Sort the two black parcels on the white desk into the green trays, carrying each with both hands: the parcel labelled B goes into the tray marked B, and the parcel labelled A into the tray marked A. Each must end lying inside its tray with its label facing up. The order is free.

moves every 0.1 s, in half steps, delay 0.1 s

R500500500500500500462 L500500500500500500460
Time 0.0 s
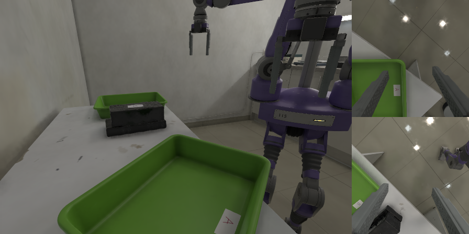C520 R530503499500600500589500454080e630434470 L566522345500600500589500454080e651457406

R495504497500502500500 L492502507501504502460
R486512494500504500500 L476504518501510504460
R471526488500508500500 L451506537501522508460
R458540480500514500500 L427508555500536513460
R448548475500518500500 L409512569497548518460
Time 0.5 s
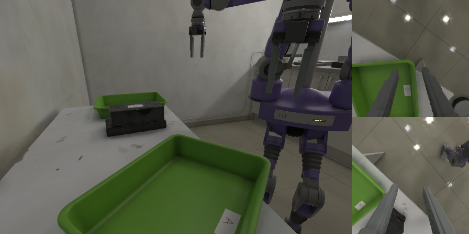C520 R526507497500600500587500450042e627434471 L559523351496600501583504444035e649458407

R443552472500522500500 L400514576497558522472
R441554473500526500500 L397512579495564525500
R440554471500526500500 L397512577492568528500
R441554473498526501500 L398512577486570530500
R443552472498528501500 L400510576483570531500
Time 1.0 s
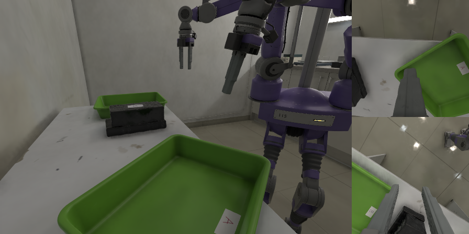C520 R510522490501600500574500432042e611433475 L532527372475597504536513408000e642460413

R443550474501528502500 L402508575480568529500
R443550474501528502500 L404510573476566531500
R443552472500528500500 L402510573474566531500
R443552472498528501500 L400510576470564531500
R441554473498526501500 L397510577468560531500
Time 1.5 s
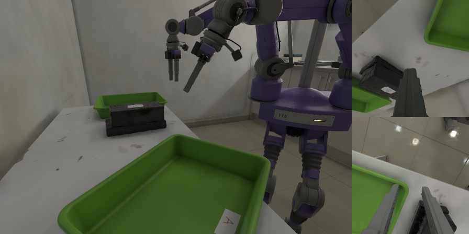C520 R495536483500600500553500415042e593437476 L505530392453588507473493404000e635465418

R441554473500526500500 L397510577466556532500
R443552472500524500500 L402510575469550527500
R445548473500520500500 L407508572472542524500
R455540479500514500500 L426506557477530520500
R470528486501508502500 L448506540485518513500
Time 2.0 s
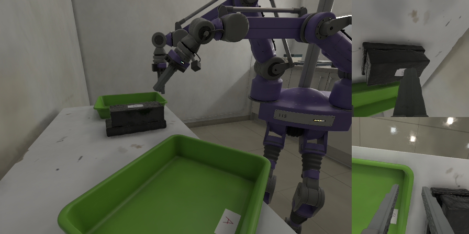C520 R480550475501600500534500406042e574445474 L479532412436576510440458432000e623480425

R485514492499504503500 L472502524492510507500
R494504496 L490500507
hold
R500500500500500500500
hold
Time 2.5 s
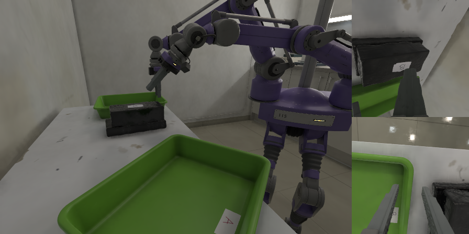C520 R476553474500600500531500405042e570448474 L474533416433574510438451439000e618490428

R500506500
R501516502
R501526502
R500534500
R500538500
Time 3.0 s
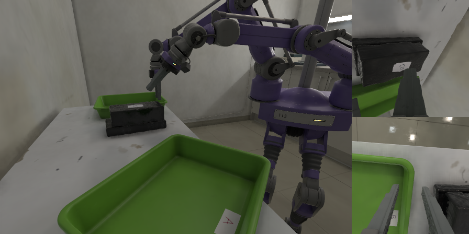C520 R477557474500600500531500405042e569449474 L474533416433574510438452439000e618490428

R500538500
R500534500
R500528500
R500518500
hold
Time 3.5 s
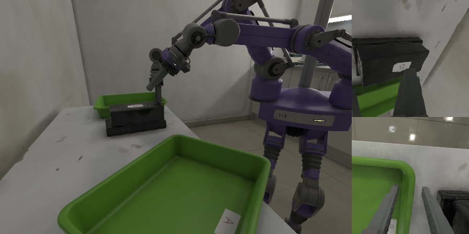C520 R476566474500600500531500405042e564453474 L474533416433574510438452439000e618490428

hold
R500500500500500500470
hold
hold
hold
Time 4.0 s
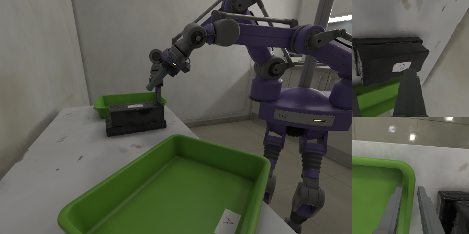C520 R476566474500600500531500405019e564453474 L474533416433574510438452439000e618490428

hold
R500500500500500500494
hold
hold
R507500496
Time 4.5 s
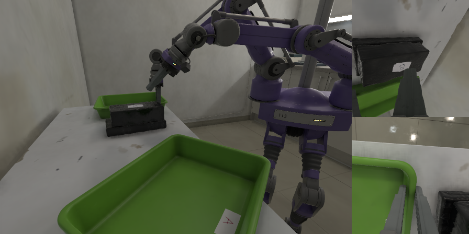C520 R476566474500600501531501405016e564453473 L474533416433574510438452439000e618490428

R515500489497502499500
R526500477497504499500
R531500473497506499500
R528500476
R520500483497504499500
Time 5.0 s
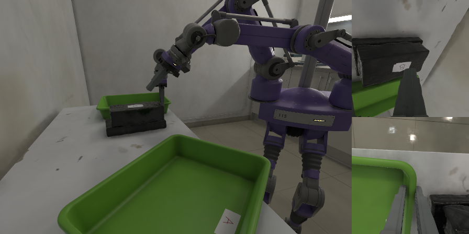C520 R482566470499600501528501404016e567451472 L474533416433574510438452439000e618490428

R510500491
hold
hold
R502500499497500499523
hold
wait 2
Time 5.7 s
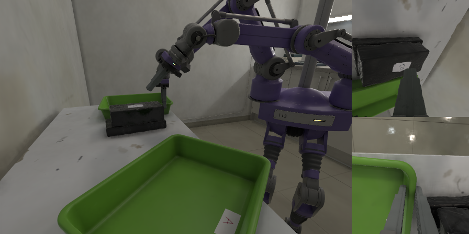C520 R484566468499600501527501404017e569450471 L474533416433574510438452439000e618490428

hold
hold
hold
hold
R498486501 L500504500
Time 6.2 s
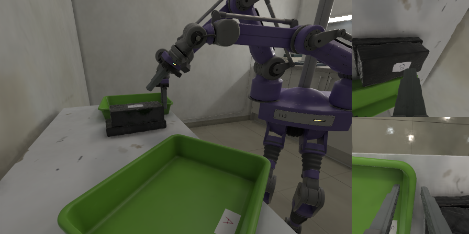C520 R484566468500600500527500404039e569450471 L474533416433574510438452439000e618490428

R497466499500500500522 L500508500
R497440497500498500500 L500512500502498499500
R491424492500494500500 L499514498
R484434488501472502500 L499514498503498501500
R476454485502450506500 L497514499503498501500
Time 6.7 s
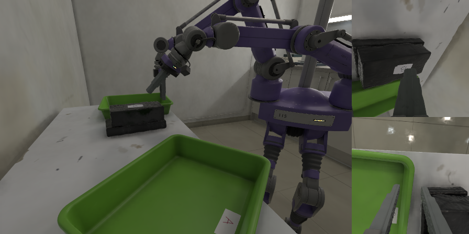C520 R483553467500600500531500405039e574446472 L474536416433574510438452437000e618490428

R473472481502440506500 L497510499
R472480479502438506500 L498508501
R472486479502438506500 L500508500502498499500
R473490481502440506500 L500508500
R473494481504440505500 L499506498
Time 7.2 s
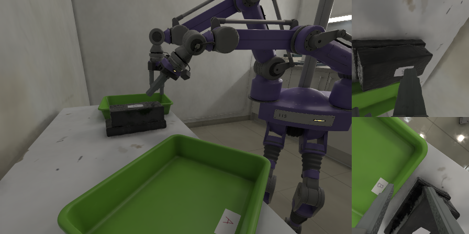C520 R475546462495600500577504436061e574446471 L473538416433573510439453436000e618490428

R471494482504438505500 L499506498
R471494482504438505500 L500508500
R473494481506440506500 L500508500502498499500
R472492479506440506500 L500506500
R470492478506440506500 L499506498
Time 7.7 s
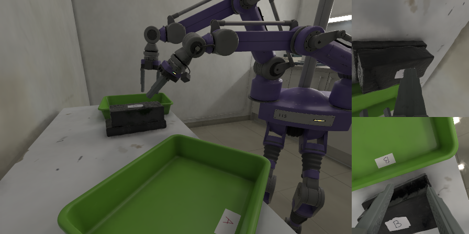C520 R468544457490600500599510488061e571448469 L473540416433573510440454435000e618490428

R470492478506442504500 L497508499
R470492478506448504500 L498508501
R476494483506460504500 L500506500503500501500
R483496487503474503500 L500504500
R491498492501488502500
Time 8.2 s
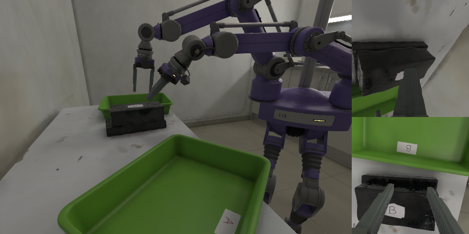C520 R460542452486599500593513534061e568451468 L473542416433573511440454434000e618491427

L500502500
R499500503500500500500
R501500502
R500502500
R499512498 L499510503
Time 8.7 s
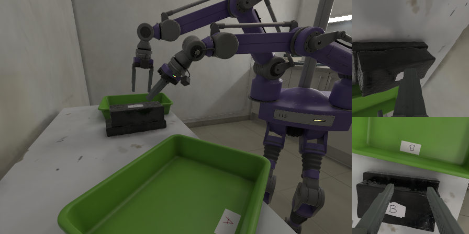C520 R460542451486599500592513537061e567452467 L473542416432573511440454434000e618491427

R499522496 L499520504
R499532496497498499500 L497528505
R499538498 L497532503502500499500
R500542500497498499500 L499536503
R499540498 L500536500
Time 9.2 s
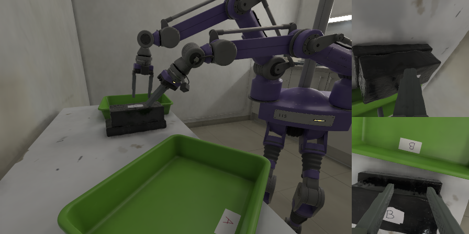C520 R459550450486599499592513537061e565454467 L472549417433573511440455434000e617493427

R500540500 L499536503
R501538497 L498532507
R505528488 L495520518
R508518479 L493508525
R509508476 L495500523
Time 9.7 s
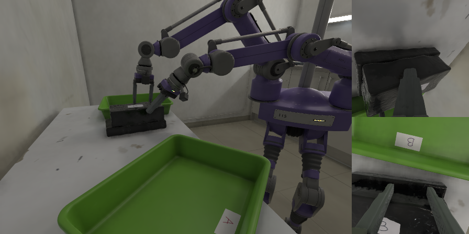C520 R460559449487599498592513538061e562457466 L472556419433573511440455434000e616496428

R508504479 L496498520
R506504479 L495498523
L493498525503502501500
hold
hold
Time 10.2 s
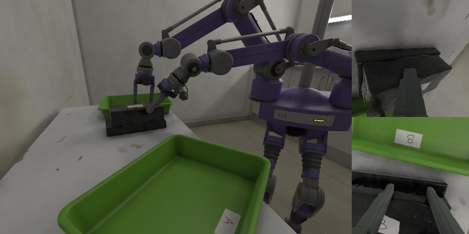C520 R461559447486599499592513538061e562457465 L472556420433574509441454433000e616496429

R507492481 L493488525
R507480481 L493476525
R507462481 L493458525
R507452483 L494446527
R507456483 L494452527
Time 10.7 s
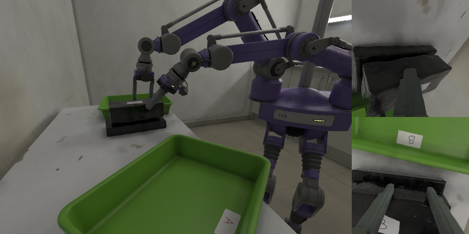C520 R460554447487599499592513537061e563456465 L471551419433574508441454434000e616495429

R507470483 L494464527
R507484481 L493480525
hold
hold
hold
R506498498 L493494542
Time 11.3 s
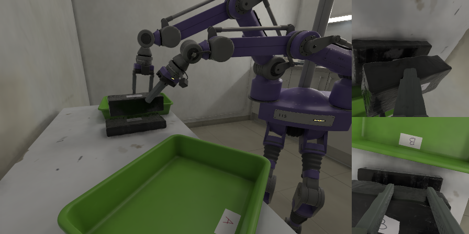C520 R461548447487599499592513537061e565454466 L471545419433574508441454434000e616494429

R504496518 L490492562506506504500
R502494546498500501500 L488488588504508507500
R502492566497502499500 L487486609503510510500
R501492584496504499500 L486486626501514510500
R499492590496504499500 L484488633500516513500
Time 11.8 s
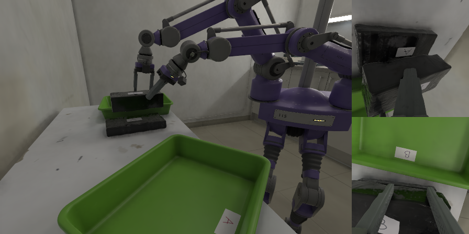C520 R460547459487599500592513536061e566452470 L470544431431572510440452435000e617490434

R499494595498504501500 L484490635500516513500
R498496593498506501500 L485490637500516513500
R498500593 L485494637502516512500
R497508589497504499500 L486502633504516511500
R498536572 L489530617503512510500
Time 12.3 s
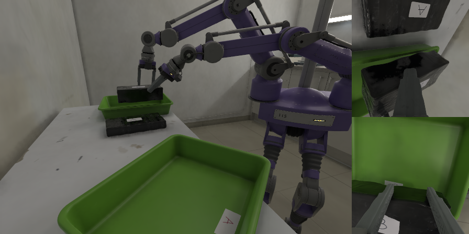C520 R458546489486599500594513531061e564452479 L467543460427567515438445444000e616489445

R499564549 L492558593
R500572519498500501500 L495568563
R503566495 L496562539505506503500
R505552482 L498548528
R504538480 L500534525
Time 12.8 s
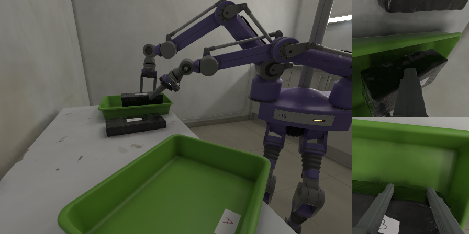C520 R457561504487599500595513529061e558458485 L466557475425564516438442447000e614498451

R504532480 L500528525
R503528482 L498524526
R502516480 L498512526
hold
L498500526
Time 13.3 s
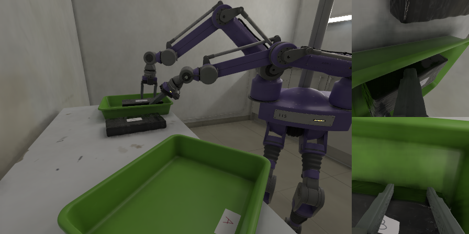C520 R457568504487599501595513529061e555461486 L466565475425564517438442447000e613502451

hold
R503504482 L498500526
R501504489 L499500517
R499502498500500500500 L501500508503504501500
R496502506501500502500 L499500498
R494500513501500502500 L501500489502502499500
R497498511 L501500489
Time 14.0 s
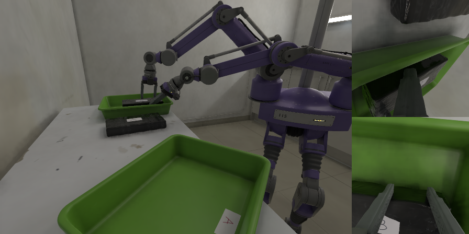C520 R457569504486599501595513529061e555461486 L466565475425564518438442447000e613502451

R499498504 L501500496500500500500
hold
hold
R500488500 L500486500
R500472500 L499470496
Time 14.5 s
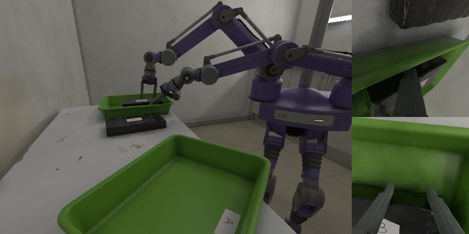C520 R457568506486599501595513529061e554461486 L466565473425564518438442447000e613501450

R501450496 L500450487
R500436485 L501440470500498500500
R497442457 L502454441497494499500
R494460428501498502500 L503478411497490499500
R492486410501494502500 L503498396497488499500
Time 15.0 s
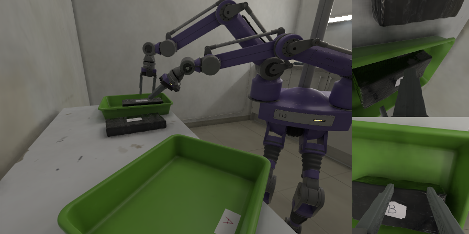C520 R457556501486599501595513529061e559456484 L466553467425564516439442446000e615494447

R492504404500494500500 L504508396495486497500
R492510404500494500500 L504512396495486497500
R492512404500494500500 L504514396495484497500
R494512403500494500500 L504514394496484499500
R493512406 L503512398496486499500
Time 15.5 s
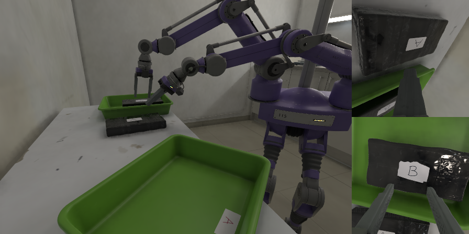C520 R455555476485599500593513534061e560457475 L467555438425566504445441441000e616492438

R493510412498496501500 L503510405496488499500
R494510422498496501500 L502508415497490499500
R496506442 L501506439497492499500
R499504463501498502500 L502506460
R499502484 L501502483
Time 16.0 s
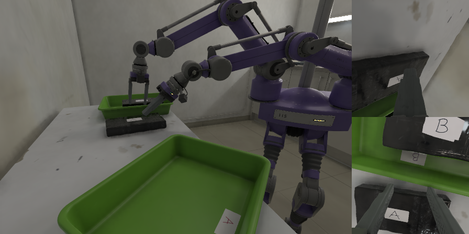C520 R453558454485599500592514537061e558460468 L468558415426567495451440437000e616495430

L500500494
R498500501 L500500500
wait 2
R500500500
R502506499 L499504503
R501516497497500499500 L499514504
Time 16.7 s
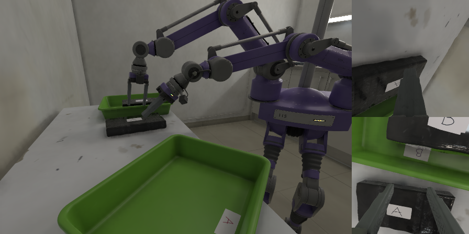C520 R453558452485599500591514538061e558461467 L468558412426567494451440437000e616496429

R501526496 L497524505
R499534496497498499500 L496532506503502501500
R501538496497498499500 L497536503
R499538498 L500536500
R500536500 L499534503
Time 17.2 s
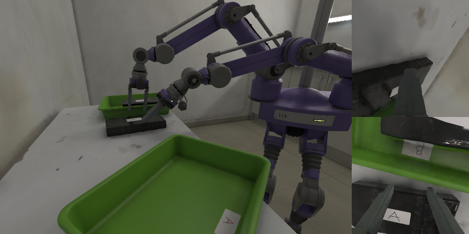C520 R453566451485599498591514538061e555463466 L467565413425566495451440437000e615500430

R500536500 L498534507
R502532493 L496526514
R505522484 L494512521
R508512480 L495502523
R510504480 L494500521
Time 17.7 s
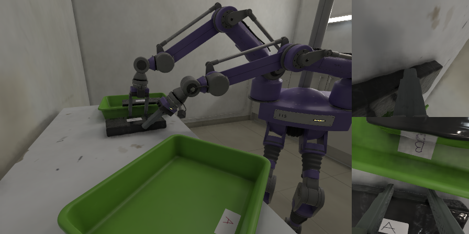C520 R453574449486599498591514538061e553467465 L466572416425566495451440437000e613505431

R510502478 L494500521
hold
L493500523
hold
hold
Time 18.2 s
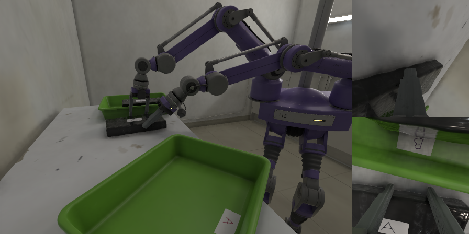C520 R454574449485599499592515537061e553467465 L467572416426567493451439437000e613505432

R506492479 L493490525
R508480479 L491476526
R508462479 L492458528
R508450480 L494446527
R508456480 L494452527
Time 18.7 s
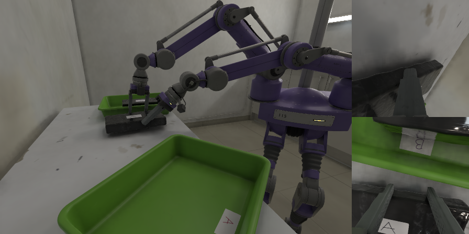C520 R454569449485599499592514538061e554465465 L467566416426567492451439437000e614503432

R508470480 L492466528
R507484481 L492480528
hold
hold
hold
R512494467 L498490513
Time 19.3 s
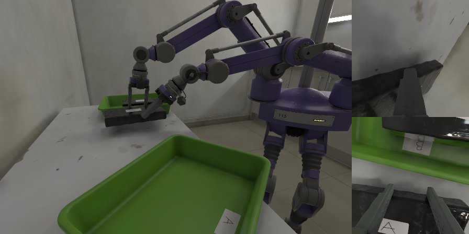C520 R454563449485599499592514538061e557462465 L467561416426567492451439437000e614499432

R520488450 L508484498505502503500
R529478428497492499500 L520476477505500503500
R536470409496490499500 L531468459504498501500
R542466394496486499500 L537462446504494501500
R542464390496484499500 L540462441506490500500
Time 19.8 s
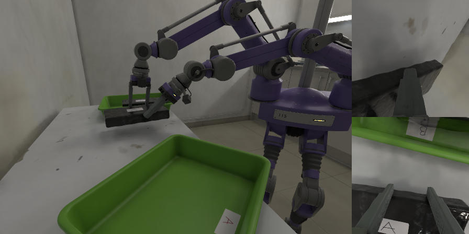C520 R458559438485599499590514541061e560460462 L472557407427567490453440436000e618491428

R546470387497484499500 L541466439506490498500
R545474385497482499500 L541470437506488498500
R546482382496480499500 L542480434506488498500
R548490380495480497500 L542488434506488500500
R548496380495480497500 L542492434506486500500
